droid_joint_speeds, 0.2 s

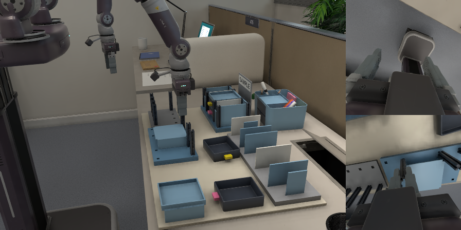R joints 1 65 19 69 0 27 1, 522 -199 111, 0 0 -100, -4 -100 0, 13. L joints 19 28 41 117 -1 -6 -9, 290 269 176, -1 0 -100, 17 -99 0, 94. Torso joints 836. Base. Camera 313 -1225 534, 16 91 -39, 98 -19 -5

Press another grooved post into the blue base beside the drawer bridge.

[0.00, 0.01, 0.00, -0.01, 0.00, 0.00, 0.00, 1.00, 0.00, 0.00, 0.00, 0.00, 0.00, 0.00, 0.00, 0.00, 0.000, 0.000, 0.000, 0.00]
